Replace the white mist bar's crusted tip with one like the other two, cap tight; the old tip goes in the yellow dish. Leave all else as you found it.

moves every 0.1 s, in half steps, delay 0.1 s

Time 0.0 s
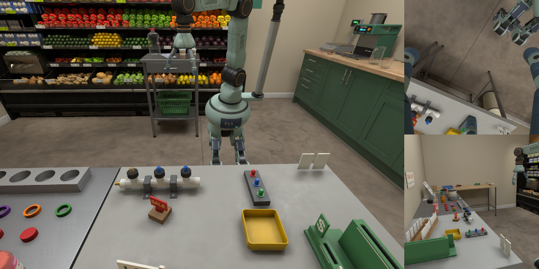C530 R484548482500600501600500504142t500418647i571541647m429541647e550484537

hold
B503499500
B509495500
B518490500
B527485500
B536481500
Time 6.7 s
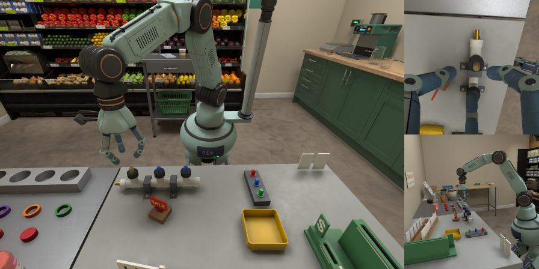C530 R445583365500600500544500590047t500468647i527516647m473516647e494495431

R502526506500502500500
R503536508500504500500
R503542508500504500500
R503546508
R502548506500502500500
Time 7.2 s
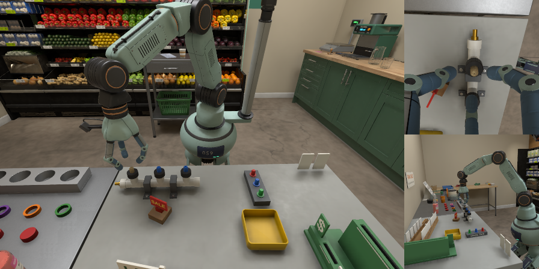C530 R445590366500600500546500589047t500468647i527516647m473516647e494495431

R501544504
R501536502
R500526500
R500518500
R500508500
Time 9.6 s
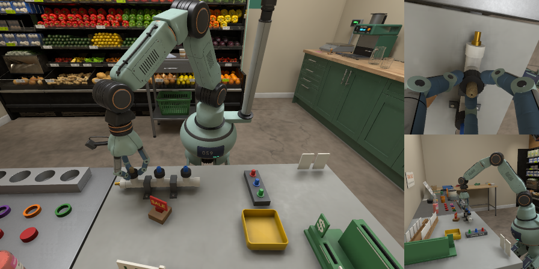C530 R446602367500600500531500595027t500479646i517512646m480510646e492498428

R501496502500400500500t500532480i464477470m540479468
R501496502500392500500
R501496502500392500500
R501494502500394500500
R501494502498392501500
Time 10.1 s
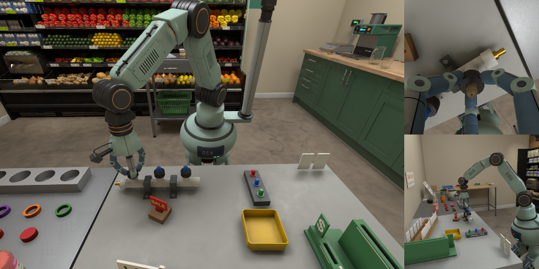C530 R446602367500600500445500583026t500480646i517511645m480510646e492498427

R500494503498392501500
R500494503501394502500
R498494501501394502500
R498494501500394500500
R498494501500392500500
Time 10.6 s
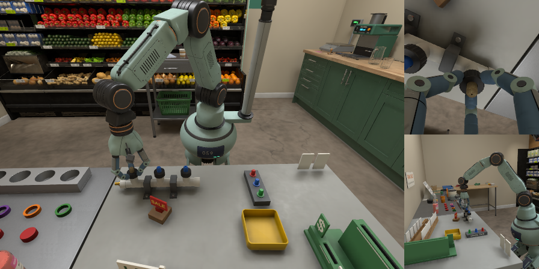C530 R446602367500600500400500497026t500480646i517511646m480510646e492498428

R498494501498394501500
R497494500498394501500
R497494500501394502500i465476469m540480468
R497494500501392502500
R497494500500394500500
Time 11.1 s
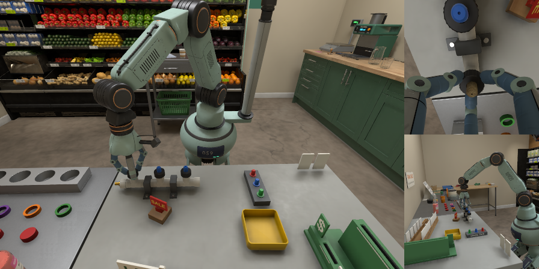C530 R446602368500600500450500414026t500480646i518511646m480511646e492498428

R499494498498396501500
R499494498498392501500
R499494498500392500500
R499494498500394500500
R499494498498396501500
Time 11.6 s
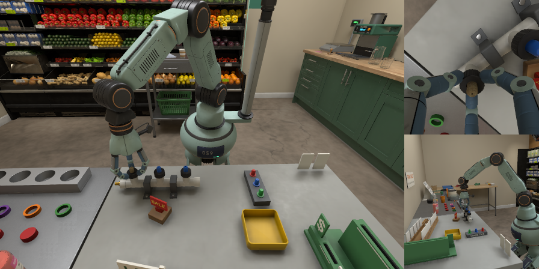C530 R446602368500600500547500412026t500480646i518510646m481511646e492498428

R500494497498392501500
R500494497500394503500
R502494499500394503500
R502494499500394500500
R502494499500396500500
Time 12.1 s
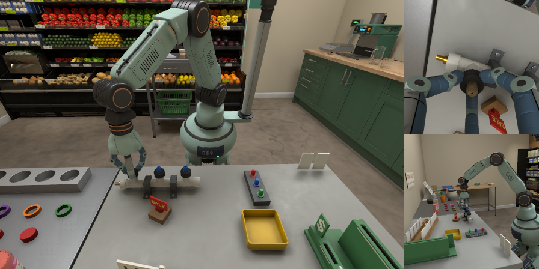C530 R446602368500600500600500503026t500480646i518510646m481511646e492498428

R502494499500396500500
R502494499500418500500
R502494499498460501500
R501494502498490501500i463478469m538478468
hold
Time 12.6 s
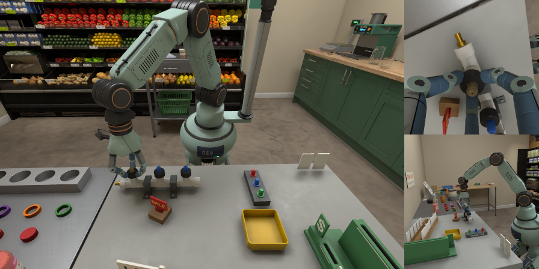C530 R446602367500600500576500565026t500480646i519510646m481511646e492498428

hold
R502496499500504500500t500517492i479487488m522488488
R502498499500506500500t500499500i500499500m501500500
R501500502500510500500t500498500i501501500m498501500
R500502500500514500500t500496500i503502500m497502500
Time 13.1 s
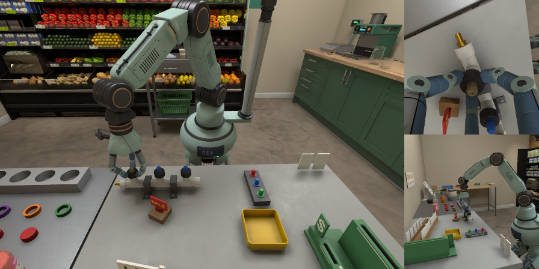C530 R446602367500600500577500564028t500479646i519511646m480512646e492497428

R500502500500526500500t500497499i503502499m497502499
R500502500500542500500
R500502500500570500500i501501500
R500500500499594498500t500498501i501501501m499500501
R500500500499604498500i501501501m499500501
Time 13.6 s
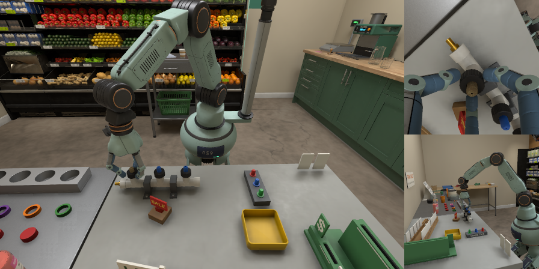C530 R446602367500600500595500532037t500474645i523513646m477514646e492498428

R500500500502604499500t500498501
R500500500502606499500i501501500
R500500500500608500500
R501500502499604498500
R500500500499606498500
